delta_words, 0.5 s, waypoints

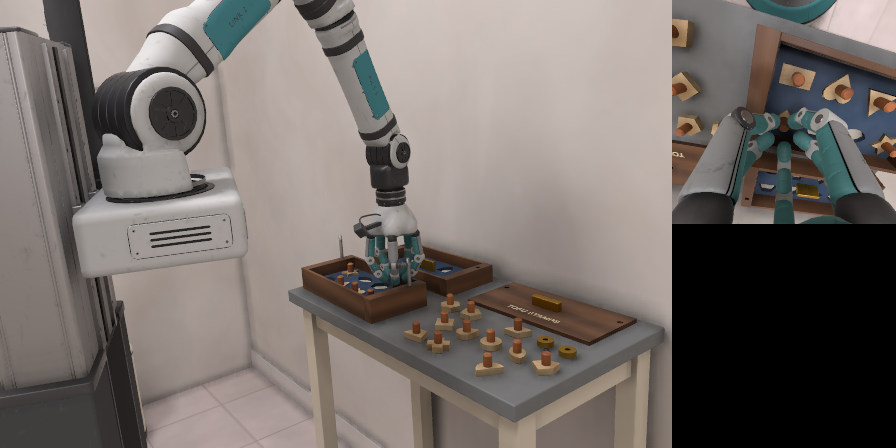R 90 398 1161, 0 100 0, 13 0 99, 26, tips 0 -22 146, 20 -6 146, 12 16 147, -12 17 146, -20 -6 146. Base. Camera 463, -2 24 97, 100 8 0

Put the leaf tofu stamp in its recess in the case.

R right 10 up 100 near 10 tipaway 0 open 2t500500500i500500500m501501500r499500500l498499500 B500500500
